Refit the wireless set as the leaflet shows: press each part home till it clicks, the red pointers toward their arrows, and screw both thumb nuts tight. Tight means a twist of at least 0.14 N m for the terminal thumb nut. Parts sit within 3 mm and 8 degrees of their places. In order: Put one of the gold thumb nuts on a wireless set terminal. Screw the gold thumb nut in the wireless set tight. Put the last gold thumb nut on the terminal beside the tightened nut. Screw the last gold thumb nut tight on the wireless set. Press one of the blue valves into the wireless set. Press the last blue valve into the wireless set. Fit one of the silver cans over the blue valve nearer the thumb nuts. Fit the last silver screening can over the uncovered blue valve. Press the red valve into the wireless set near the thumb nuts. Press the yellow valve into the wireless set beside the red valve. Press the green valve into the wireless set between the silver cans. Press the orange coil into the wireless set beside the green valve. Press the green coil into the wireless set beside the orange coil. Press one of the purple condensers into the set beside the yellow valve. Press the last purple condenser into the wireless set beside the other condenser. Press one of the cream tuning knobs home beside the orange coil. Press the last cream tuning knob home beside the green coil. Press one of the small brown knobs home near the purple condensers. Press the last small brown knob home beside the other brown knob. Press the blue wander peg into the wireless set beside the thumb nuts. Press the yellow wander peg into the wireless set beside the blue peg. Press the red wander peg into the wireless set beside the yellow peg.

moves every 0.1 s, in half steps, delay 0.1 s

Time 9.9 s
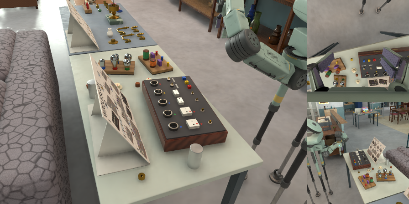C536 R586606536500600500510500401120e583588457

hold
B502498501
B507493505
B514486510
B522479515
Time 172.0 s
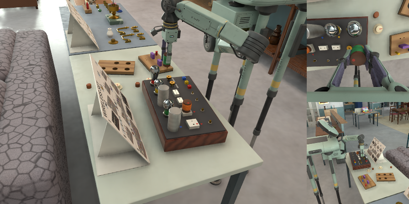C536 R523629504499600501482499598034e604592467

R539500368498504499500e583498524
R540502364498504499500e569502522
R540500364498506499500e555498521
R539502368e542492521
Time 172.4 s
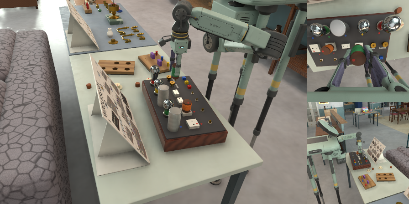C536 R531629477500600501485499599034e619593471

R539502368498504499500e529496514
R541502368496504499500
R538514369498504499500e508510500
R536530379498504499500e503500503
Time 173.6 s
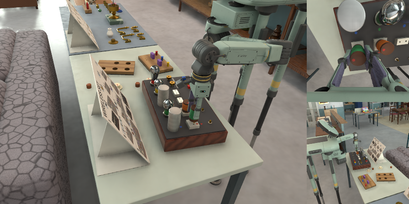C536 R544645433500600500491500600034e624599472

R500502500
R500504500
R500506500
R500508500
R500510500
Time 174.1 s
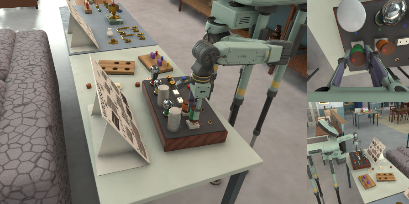C536 R544646433500600500491500600034e624600472

R500510500
R500510500
R500510500
R500510500
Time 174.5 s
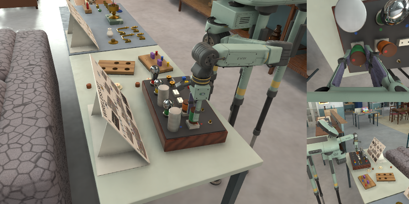C536 R544648433500600500491500600034e624601472

R500510500
R500510500
R500510500
hold
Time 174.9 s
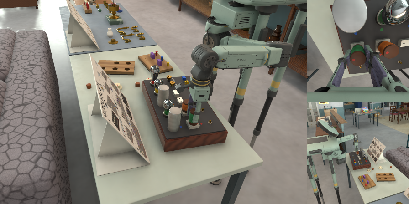C536 R544650433500600500491500600034e624602471

R500504500
R500502500
R500500500
hold
hold
R500500500500500500515
R500500500500500500510
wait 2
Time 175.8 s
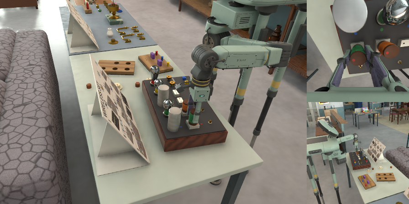C536 R544650433500600500491500600040e624602471

R500496500
R500482500
R500462500
R500442500
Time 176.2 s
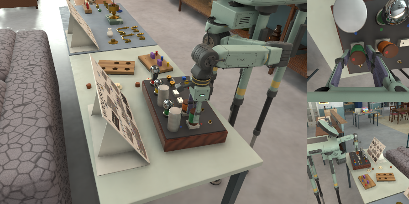C536 R544648433500600500491500600044e624601472

R498436506
R496458522500504500500
R490480547500510500488
R483496580501520498500
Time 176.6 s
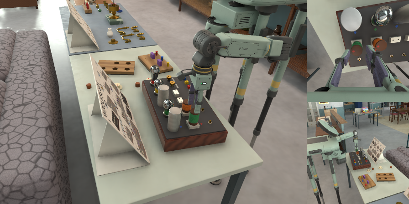C536 R543637436500600500493500600044e624595473

R477500610501528498500
R475500628500530500500
R475500634502532501500
R475500636502532501500
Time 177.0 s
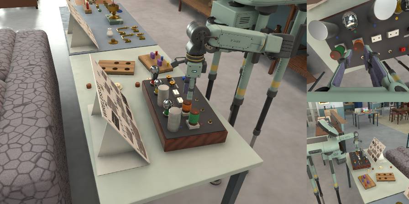C536 R539637455500600499509501600032e626594474

R473500636502534501500
R471500635502532501500
R473500636502532499500
R473500636502532499500
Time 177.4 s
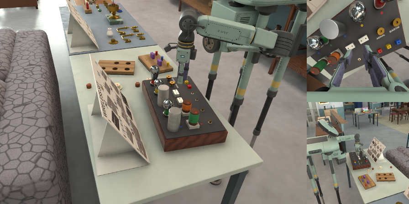C536 R534637483500600499532501595032e622592474

R473500634504532501500
R473500634504532501500
R473500634502534501500e391492475
R471500635502534501500e369496478
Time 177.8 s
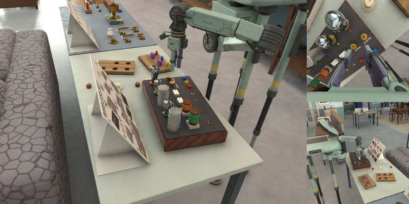C536 R528637514500600499556501583032e602586469

R470504637504532499500e349504485
R473508634504532499500e337508501
R474516638502534501500e324508518
R473532636502532501500e317520537
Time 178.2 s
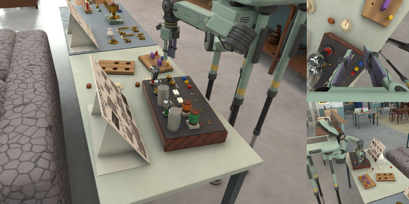C536 R522638542500600499574500567032e569586470

R473548634502532501500e326518556
R474562630502532501500e328536571
R477566618502528501500e352538577
R483562589504520501500
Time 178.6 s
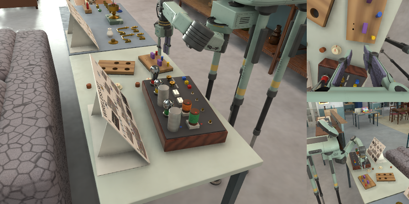C536 R518646566501600499586500551032e541589480

R487554557504512501500
R493538525
R496522507502502501500
R500510500
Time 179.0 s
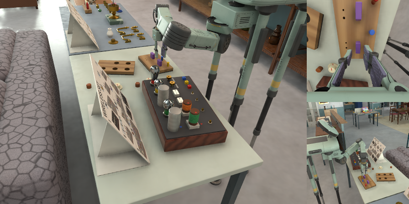C536 R515658579501600500591499542032e526594489

hold
hold
hold
R498504501
R498510501499500502500
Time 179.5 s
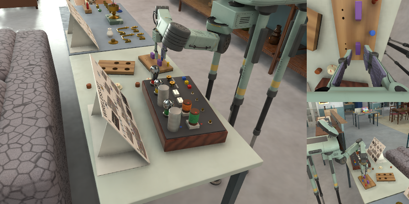C536 R515659579501600500591499542032e526594489

R500528500
R502544501
R502544501
R500532500500502500475
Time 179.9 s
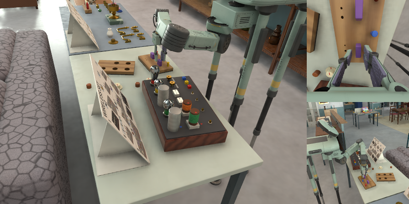C536 R515664579500600500591500542032e525596490

R500516500
R500506500
hold
hold
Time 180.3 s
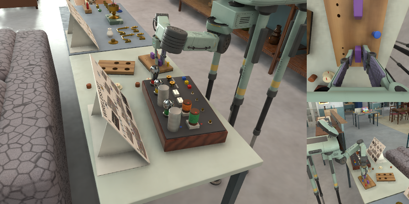C536 R515669579500600500591500541020e524598490

hold
hold
hold
hold
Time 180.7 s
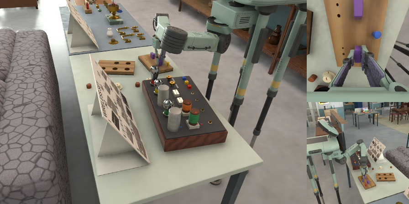C536 R515669579500600500591500541015e524598490

hold
R500484500
R500464500
R499436496
R502416486
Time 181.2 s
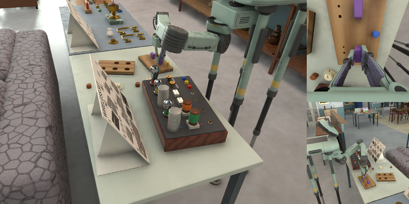C536 R515665579500600500591500541015e525596490

R507406456500502500500
R514408423500504500500e576498437
R520428392501506498500
R524454370499508498500
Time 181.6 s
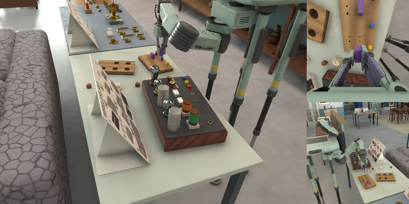C536 R517645568499600501592501539015e541594477

R525480364499508498500e648526423
R523494363498508499500e670504441
R525500364496508499500e678494462
R524502360498508499500e679496481
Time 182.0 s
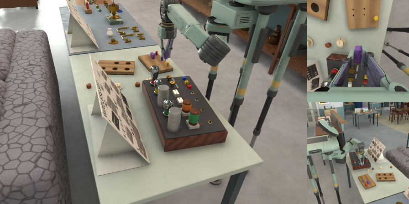C536 R522640540499600501594500534015e575598464

R523500363498508499500e662496499
R523500363498508499500e642498512
R526502362498508499500e626496523
R525506364498508499500e605500525
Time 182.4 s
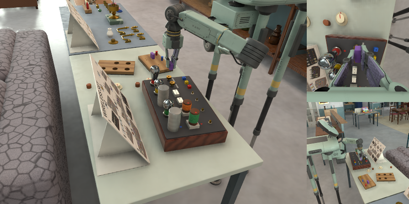C536 R526640515500600501596500529015e599598464

R521522379498508499500e582494526
R518538401496506499500e559506518
R512538439496504501500e531516508
R504532470e514518502
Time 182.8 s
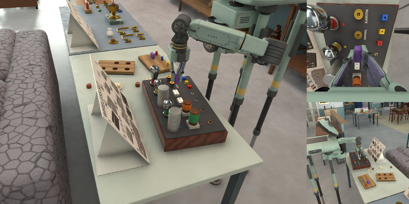C536 R531646488500600501597500524015e619600469

R501518490
R501508498
hold
hold
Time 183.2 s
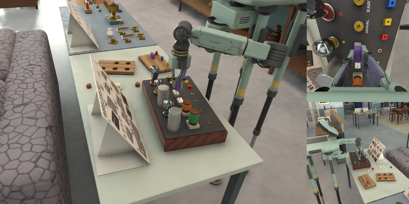C536 R532649486500600500597501523015e619601469

R500502500
R498504499
R498508499
R500510500
R500512500
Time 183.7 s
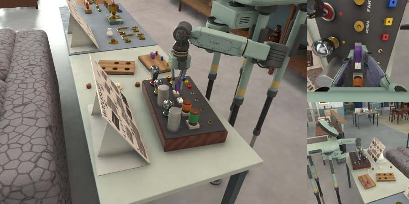C536 R531650486500600500597501523015e619602469

R500510500
R500512500
R500512500
R500512500
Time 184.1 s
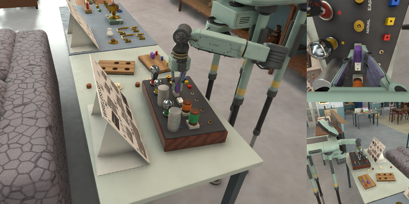C536 R531652486500600500597500523015e620603469

R500512500
R500508500
R500504500
R500500500
